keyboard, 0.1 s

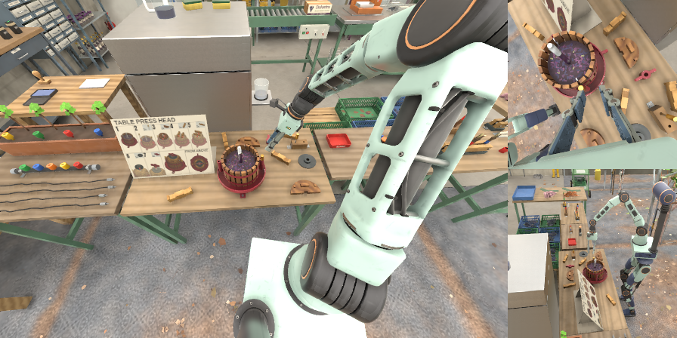R 72 545 508, -38 92 7, 22 2 97, 34. Base. Camera 1541, 0 82 57, 100 0 0

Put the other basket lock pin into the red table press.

> d9 f1 w10 e7
